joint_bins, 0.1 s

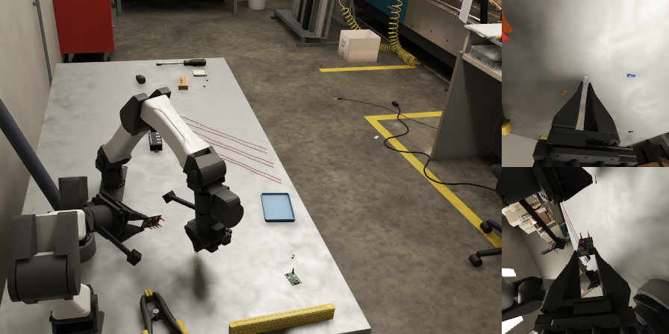R joints 94 -34 158 0 127 -58, 172 -40 111, 55 71 -45, -41 -24 -88, 29. L joints 54 42 70 67 91 -1, 302 -28 24, 3 -1 -100, 82 58 2, 10. Camera 275 -1005 865, 13 84 -53, 99 -12 5

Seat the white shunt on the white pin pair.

128 128 128 128 128 128 64 128 128 129 126 128 129 67
